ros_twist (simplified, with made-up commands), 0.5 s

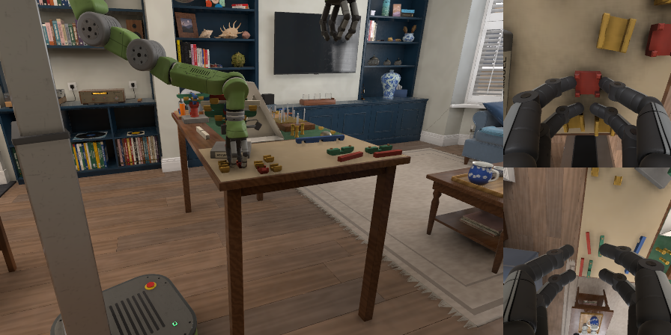R 679 -349 1239, 0 0 -100, 14 99 0, 30, tips 18 -23 146, 18 23 146, -18 23 146, -18 -23 146. L 408 -176 838, 0 0 -100, -35 -94 0, 26, tips 18 21 147, 18 -21 147, -18 -11 144, -18 12 144. Base. Camera -142 -981 1158, 57 75 -33, 79 -61 -1

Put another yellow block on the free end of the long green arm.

right_twist: {linear: {x: -0.003, y: 0.001, z: -0.002}, angular: {x: 0.00, y: 0.00, z: 0.00}}
right_gripper: {position: 0.034}
right_thumb: {thumb_x: 0.000, thumb_y: -0.007, thumb_z: 0.000}
right_index: {index_x: 0.000, index_y: 0.006, index_z: 0.000}
right_middle: {middle_x: 0.000, middle_y: 0.006, middle_z: 0.000}
right_ring: {ring_x: 0.000, ring_y: -0.006, ring_z: 0.000}
left_twist: {linear: {x: 0.063, y: -0.029, z: 0.095}, angular: {x: 0.00, y: 0.00, z: 0.02}}
left_gripper: {position: 0.011}
left_thumb: {thumb_x: 0.000, thumb_y: 0.006, thumb_z: 0.002}
left_index: {index_x: 0.000, index_y: -0.004, index_z: 0.002}
left_middle: {middle_x: 0.000, middle_y: -0.004, middle_z: 0.004}
left_ring: {ring_x: 0.000, ring_y: 0.004, ring_z: 0.004}
cmd_vel: {linear: {x: 0.000, y: 0.000}, angular: {z: 0.000}}
